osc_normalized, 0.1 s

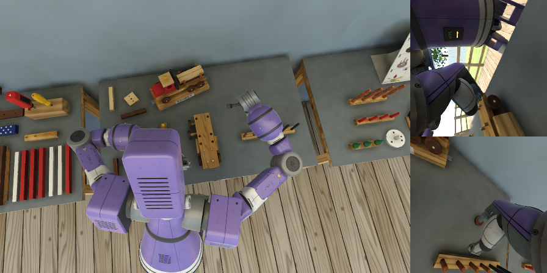R 553 -261 127, -28 -25 -93, 96 1 -29, 42, tips 15 8 124, 15 86 125, 6 43 74, -10 40 66. L 264 -16 100, 23 -67 -71, 95 33 0, 0, tips 21 -44 80, 17 -48 125, 6 -44 75, -10 -40 66. Base. Camera 127 -119 1181, 24 4 -97, 15 -99 0

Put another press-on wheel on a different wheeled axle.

[0.091, -0.031, -0.095, -0.102, -0.098, 0.064, 0.12, 0.000, 0.000, 0.000, 0.000, 0.000, 0.000, 0.000, 0.000, 0.000, 0.000, 0.000, 0.000, 0.000, 0.000, 0.000, 0.000, 0.000, 0.000, 1.00, 0.000, 0.000, 0.000, 0.000, 0.000, 0.000, 0.000, 0.000, 0.000, 0.000, 0.000, 0.000, 0.000, 0.000, 0.000]
